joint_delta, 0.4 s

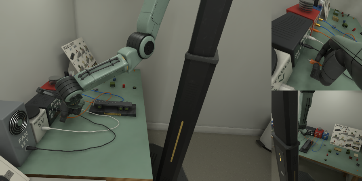R joints -67 13 62 -34 -91 146, 377 341 792, 26 16 -95, 37 -93 -5, 0, tips 23 41 129, 25 67 131, 8 54 76, -14 51 67. Torso joints 808. Base. Camera -124 744 1263, 34 -82 -46, -90 -42 9

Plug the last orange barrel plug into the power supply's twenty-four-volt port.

R523526471504510464500t501505498i501495497m500500501r500500500
